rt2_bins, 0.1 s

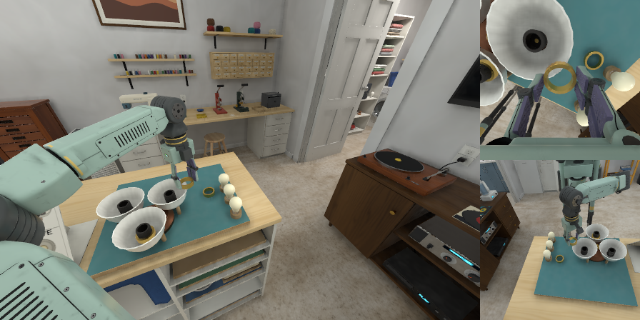R 722 0 165, 0 -1 -100, 56 -83 0, 49. Base. Camera 240 -30 529, 79 -29 -54, -34 -94 0

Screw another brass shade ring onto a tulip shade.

0 130 137 128 128 127 168 170 128 128 128
